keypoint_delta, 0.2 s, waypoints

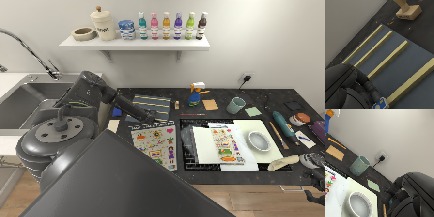R 493 461 8, 7 96 29, 24 -30 92, 22, tips 14 15 90, 14 63 92, 6 37 62, -8 34 55, -18 33 50. L -61 687 394, 0 100 0, -15 0 -99, 3, tips 15 -27 90, 15 -49 91, 5 -36 57, -8 -34 51, -17 -34 46. Base. Head 31 54. Camera 695, 0 81 58, 100 0 0

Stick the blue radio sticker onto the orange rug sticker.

R501500501498502495500499503t500500500i500500500m500500500r500500500l500500500 L502471501502501504500501495t501495498i501507497m500499497r500499497l500499497 B500500500 E500500
